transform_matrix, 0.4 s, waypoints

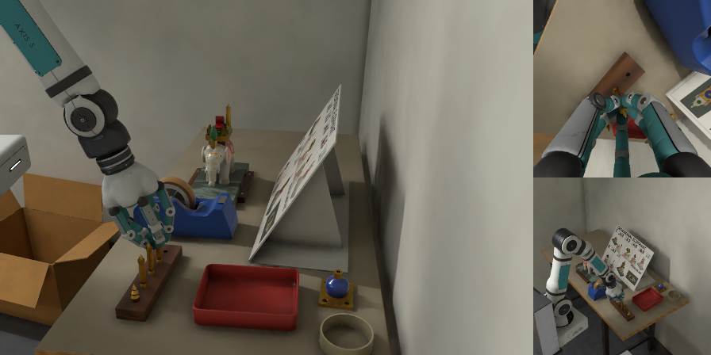R 471 -36 75, 35 -3 -94, 86 -39 33, 9, tips 0 -12 147, 11 -4 147, 8 10 147, -8 10 147, -11 -4 147. Camera 623 -812 547, 6 91 -41, 100 -6 1
matrix: 0.378 0.858 0.347 0.471 0.920 -0.391 -0.034 -0.036 0.106 0.332 -0.937 0.075; gripper: 0.009; thumb: 0.000 -0.012 0.147; index: 0.011 -0.004 0.147; middle: 0.008 0.010 0.147; ring: -0.008 0.010 0.147; little: -0.011 -0.004 0.147

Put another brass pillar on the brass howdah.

matrix: 0.371 0.863 0.344 0.472 0.922 -0.385 -0.028 -0.037 0.108 0.328 -0.939 0.083; gripper: 0.000; thumb: 0.000 -0.004 0.143; index: 0.001 -0.001 0.140; middle: 0.000 0.000 0.140; ring: 0.000 0.000 0.140; little: 0.001 0.000 0.140
